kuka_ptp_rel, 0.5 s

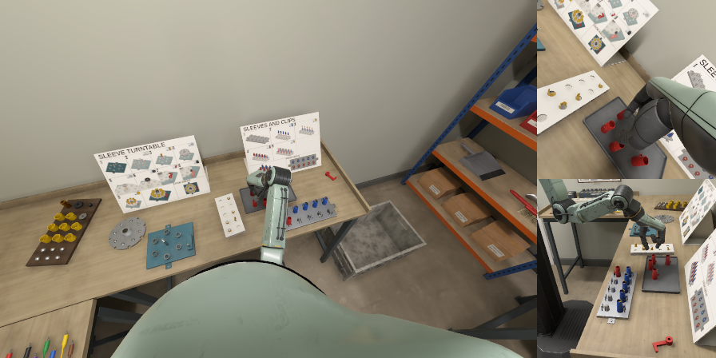R joints 23 14 98 25 -85 -41, 615 -123 105, 0 0 -100, 93 37 0, 15, tips 20 32 149, 20 80 150, 8 53 89, -14 49 80. Torso joints 761. Base. Head -17 52. Camera 102 -22 884, 59 -18 -79, -29 -96 0

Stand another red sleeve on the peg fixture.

PTP_REL {A1 0.18, A2 -0.06, A3 -2.89, A4 2.09, A5 2.21, A6 -3.93}
GRIP(14.8)
